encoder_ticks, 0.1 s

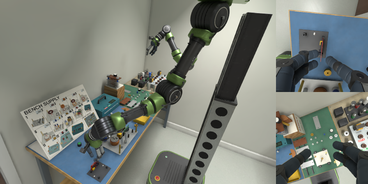R joints 17 12 128 48 -110 110, 534 -265 1243, 37 -4 -93, -26 -96 -6, 42, tips 0 -30 145, 12 29 147, -12 29 146. L joints 58 18 61 38 -61 109, 411 627 896, 0 0 -100, 100 0 0, 13, tips 0 16 146, 12 -15 147, -12 -15 147. Torso joints 828. Base. Camera 24 1028 1556, 37 -81 -46, -89 -45 9
2237,2184,3499,2589,798,3299,42,0,-30,145,12,29,147,-12,29,146,2702,2253,2737,2485,1359,3285,13,0,16,146,12,-15,147,-12,-15,147,828,0,0,2048

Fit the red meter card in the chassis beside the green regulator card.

2237,2184,3499,2589,798,3299,42,0,-30,145,12,29,147,-12,29,146,2703,2258,2723,2490,1363,3273,14,0,16,146,12,-15,147,-12,-15,147,828,0,0,2048
